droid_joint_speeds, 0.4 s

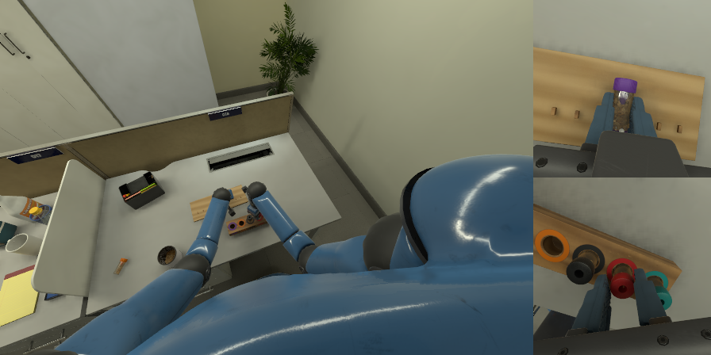R joints -16 5 89 0 -94 162, 451 -108 74, -1 0 -100, 56 -83 -1, 30. L joints -23 21 55 -17 -51 34, 619 36 43, 49 3 -87, 5 -100 0, 22. Torso joints 758. Base. Camera 98 -24 922, 53 -19 -83, -33 -94 0

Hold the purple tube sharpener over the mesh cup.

[0.00, 0.00, 0.01, 0.00, -0.01, 0.00, 0.62, 0.62, -0.52, 1.10, 1.36, -0.54, -1.66, 0.85, 0.000, 0.000, 0.000, 0.000]
